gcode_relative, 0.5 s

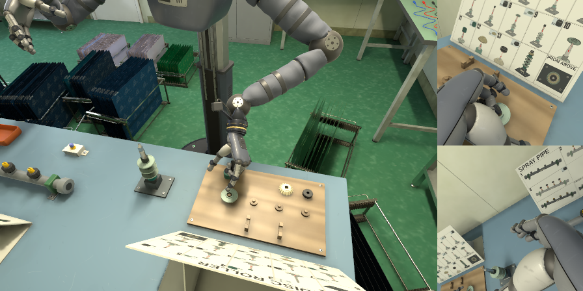R 510 -100 436, -1 90 -44, 93 -15 -33, 96, tips 15 -12 123, 21 106 124, 4 106 125, -13 107 122, -28 104 102. L 471 372 73, 65 -29 -70, -42 -91 0, 51, tips 15 -1 125, 15 -92 125, 6 -43 74, -10 -40 65, -21 -40 59. Base. Camera 840 617 676, -57 -38 -73, -51 86 -4

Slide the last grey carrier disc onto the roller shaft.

T2 G91 G1 X-14.8 Y41.3 Z-23.4 A-1.2 B-1.8 C4.1 S51.5
